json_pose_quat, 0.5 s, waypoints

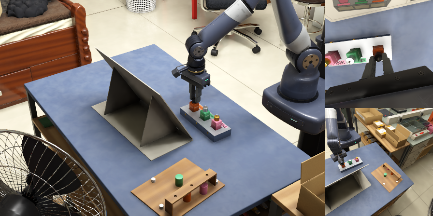R 440 -192 85, -1 0 -100, 9 -100 0, 19. Base. Camera 1508 996 1150, -50 -65 -57, -79 61 -1
{"arm": {"position": [0.440, -0.192, 0.085], "rotation": [0.000, -0.999, -0.045, 0.006], "gripper": 0.019}, "base": [0.000, 0.000, 0.000]}

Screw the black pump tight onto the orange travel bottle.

{"arm": {"position": [0.442, -0.192, 0.082], "rotation": [0.000, -0.889, 0.458, 0.002], "gripper": 0.000}}
